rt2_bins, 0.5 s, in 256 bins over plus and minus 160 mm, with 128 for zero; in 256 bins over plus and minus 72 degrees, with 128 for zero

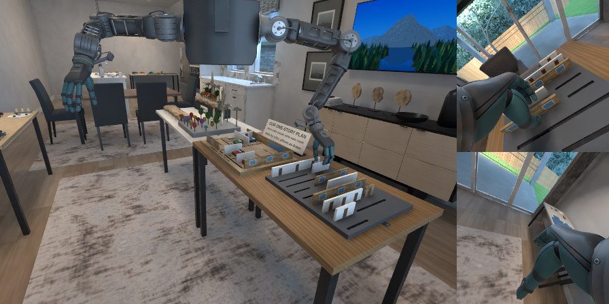R 391 -471 1207, 0 0 -100, 100 -1 0, 96, tips 15 -12 123, 21 106 124, 4 106 125, -13 107 122. L 252 461 941, 5 2 -100, -90 -44 -6, 34, tips 15 -22 124, 24 -72 125, 7 -71 125, -10 -40 66. Base. Camera 1227 17 1366, -93 2 -37, 1 100 2

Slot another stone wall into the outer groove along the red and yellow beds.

0 128 128 128 128 128 128 0 128 128 128 128 128 128 128 128 128 128 128 128 133 172 109 128 128 128 162 128 128 128 128 128 128 128 128 128 128 128 128 128 128 128
